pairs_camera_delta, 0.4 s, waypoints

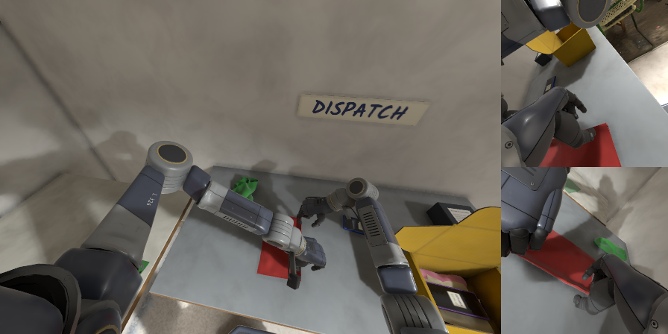R 216 214 691, -3 75 66, -96 -20 18, 21, tips 15 22 124, 15 71 126, 7 44 74, -10 40 66, -22 39 60. L 177 321 574, -2 74 67, -100 -2 -2, 21, tips 15 -22 124, 15 -72 125, 6 -44 74, -10 -41 66, -22 -39 59. Base. Head 10 42. Camera 684, 0 -74 -67

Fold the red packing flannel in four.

R: position x=-6 y=-20 z=-13 rotation rx=-2.9 ry=+9.9 rz=+9.2 grip=-1 thumb thumb_x=+0 thumb_y=+0 thumb_z=+0 index index_x=+0 index_y=+0 index_z=+0 middle middle_x=+0 middle_y=+0 middle_z=+0 ring ring_x=+0 ring_y=+0 ring_z=+0 little little_x=+0 little_y=+0 little_z=+0 | L: position x=-51 y=-33 z=+2 rotation rx=-1.7 ry=-9.5 rz=-10.3 thumb thumb_x=+0 thumb_y=+0 thumb_z=+1 index index_x=+0 index_y=+0 index_z=+1 middle middle_x=+0 middle_y=+0 middle_z=+0 ring ring_x=+0 ring_y=+0 ring_z=+0 little little_x=+1 little_y=+0 little_z=-1 | base forward=+0 left=+0 turn_left=+0.0
